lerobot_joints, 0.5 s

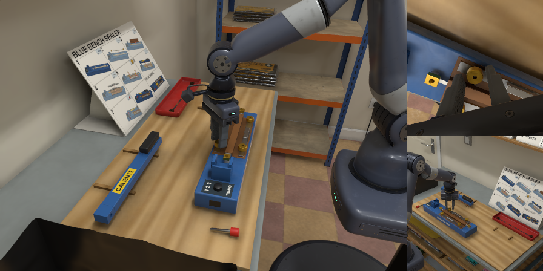R joints -10 33 86 0 61 148, 504 78 951, 0 0 -100, 66 -75 0, 31. Torso joints 488. Base. Camera 381 759 1408, 20 -82 -54, -97 -25 2
{"j1.pos": -9.8, "j2.pos": 32.9, "j3.pos": 86.4, "j4.pos": 0.2, "j5.pos": 60.9, "j6.pos": 148.2, "grip.pos": 29, "t1.pos": 488.1, "forward.pos": 0.0, "left.pos": 0.0, "turn_left.pos": 0.0}

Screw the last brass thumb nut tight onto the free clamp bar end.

{"j1.pos": -9.9, "j2.pos": 32.7, "j3.pos": 86.4, "j4.pos": 0.0, "j5.pos": 61.2, "j6.pos": 89.3, "grip.pos": 29, "t1.pos": 488.1, "forward.pos": 0.0, "left.pos": 0.1, "turn_left.pos": 0.0}
